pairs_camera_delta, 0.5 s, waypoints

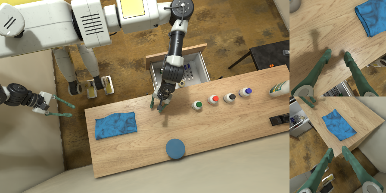R -397 76 846, 59 33 73, -26 94 -22, 28. L 73 68 984, -18 53 83, -89 -45 9, 42. Camera 1238, 0 -22 -98

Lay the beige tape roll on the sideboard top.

R: position x=+0 y=+0 z=+0 | L: position x=+41 y=-60 z=-34 rotation rx=+0.0 ry=-0.5 rz=-2.1 grip=+23
